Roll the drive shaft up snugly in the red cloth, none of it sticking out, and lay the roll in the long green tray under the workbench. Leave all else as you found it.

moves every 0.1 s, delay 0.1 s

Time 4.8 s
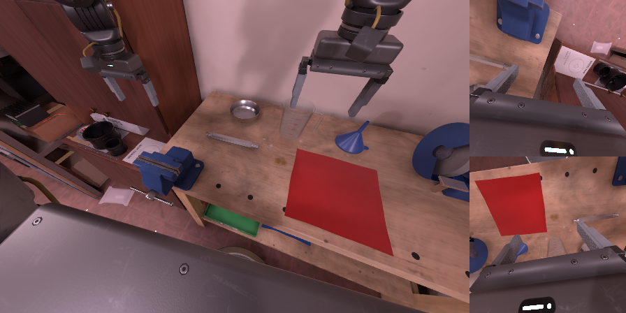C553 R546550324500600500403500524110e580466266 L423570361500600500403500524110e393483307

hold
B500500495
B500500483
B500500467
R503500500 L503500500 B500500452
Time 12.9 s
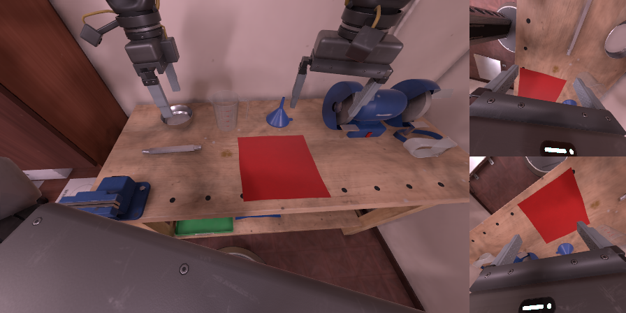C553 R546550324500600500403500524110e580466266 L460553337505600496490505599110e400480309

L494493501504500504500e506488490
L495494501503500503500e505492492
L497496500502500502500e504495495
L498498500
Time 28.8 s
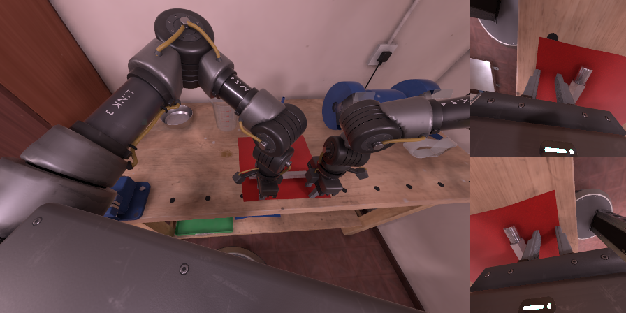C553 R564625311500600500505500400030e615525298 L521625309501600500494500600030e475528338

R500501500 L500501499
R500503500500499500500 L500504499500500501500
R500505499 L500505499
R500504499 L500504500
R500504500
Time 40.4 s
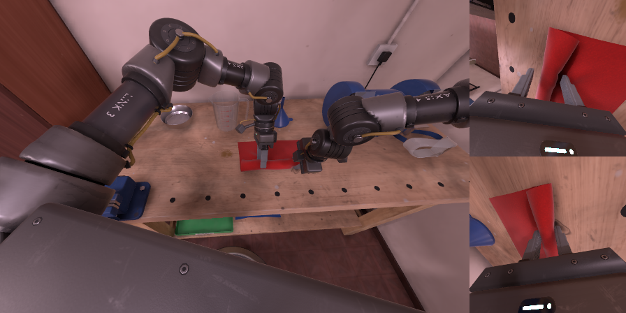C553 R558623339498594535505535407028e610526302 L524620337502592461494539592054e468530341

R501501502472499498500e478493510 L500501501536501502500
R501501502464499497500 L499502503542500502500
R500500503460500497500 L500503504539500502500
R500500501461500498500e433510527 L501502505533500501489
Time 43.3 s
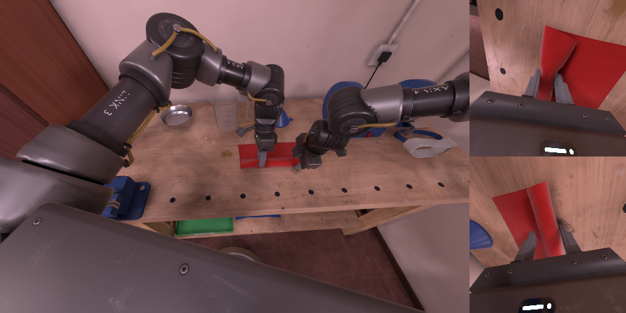C553 R557622341498593536505536407033e609526302 L524622338502591459495541591042e469532341

R500504499503500500467 L500497499
R500506499 L500496500500500500500
R500506499 L500494503503500500511
R500506499493500500500e495498502 L500495503511500501500
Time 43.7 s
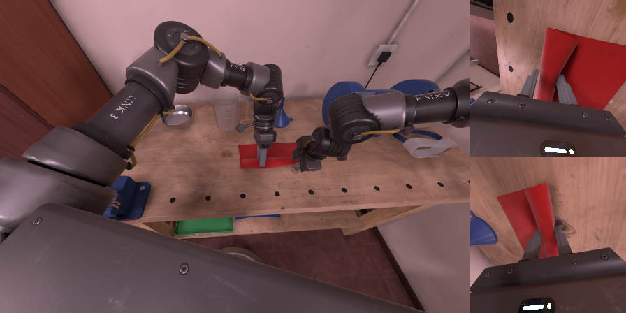C553 R558622341498592539505539408028e610526302 L524621339502589455495545589040e470532342

R500504498486500499500 L500498501522500501500
R501504497475499498500 L499501498533500502500e495475496
R501503496464499497500 L500502497541500502500
R502502494458500497500 L501502498541500502500
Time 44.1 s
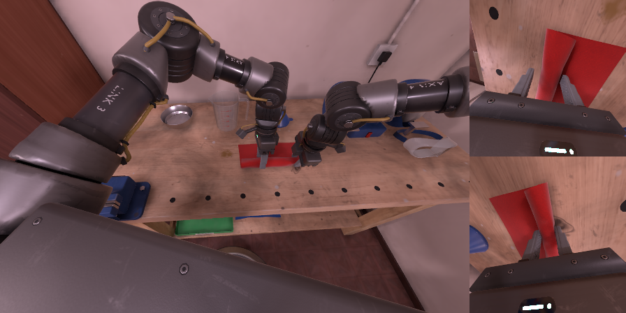C553 R558622341500599511506511401029e604523305 L524621338499600495494505600054e469523340

R502503493458500498500 L502503499536501501500
R501503495463500498500 L501503501527501501489e534491480
R499503496470500498500e431518520 L501504501517500501500
R497502497481500499515e444515513 L500505501509500501460
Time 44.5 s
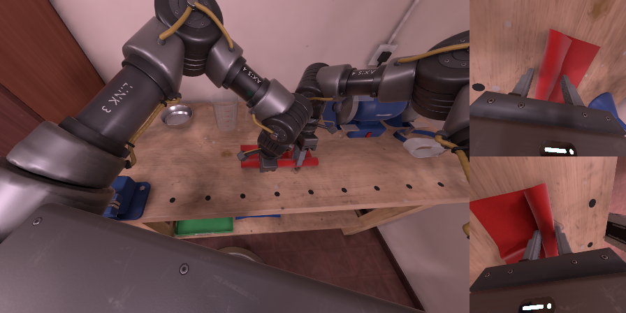C553 R558622339503592461505461408028e578528314 L524622338498594534495465594043e481519332

R498500499491500500509 L499505500504500500460
R499498500498500501514 L500504500501500500490
R499495502502499501500 L500504500500500501490
R500495503508499500517 L500503500496500501490
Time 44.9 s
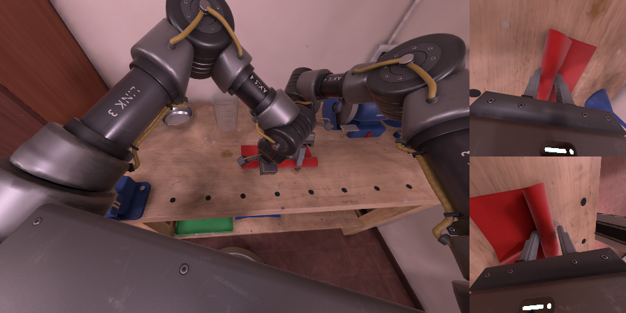C553 R558621340502589455505455411042e572530315 L524623338498592538495461592029e484520332

R501498501519500500500 L500502499488500500490
R501501499530500502500e573481478 L500501498479499499500
R500501499537500503500 L501500497470499498500
R499502498539500503500 L501500495464500498500
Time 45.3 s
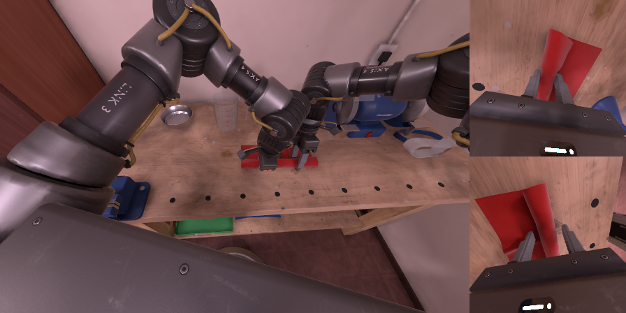C553 R558621339501599490506490401054e596523308 L524622338498599515494485599029e474521337

R498502499538500503500 L500500496459500497500
R498503499532500503489 L500500496459500497500e488525511
R500504500521500502500 L500500498467500497500
R501505500512500501460 L501500498476501498514
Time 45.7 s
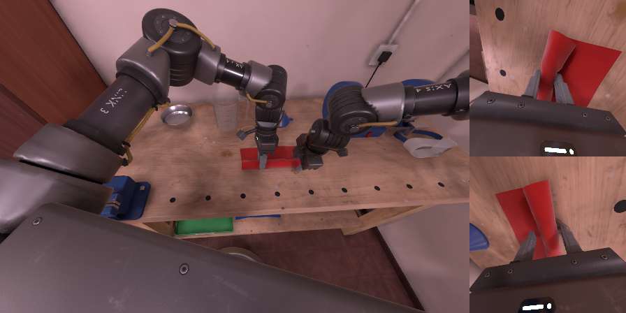C553 R558622339498594533505534406043e610525301 L524622336501593464494536593028e468530342

R500505500505500500460 L501498498487501499508
R500503500502500500469 L500496500496500499511
R500503499 L500494503502500499500
R500503500497500499500 L500494503506500500515
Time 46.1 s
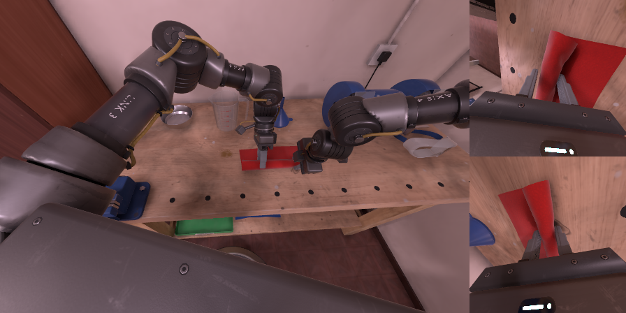C553 R558623339497592539505539408029e610526302 L524621337502589454495546589042e469532342

R500502499490500499500 L500497502516500501500
R501502498482500499500 L500500499527500502500
R501501497471499498500e478493510 L500502498538500502500
R501500495462499497500 L500502497542500502500
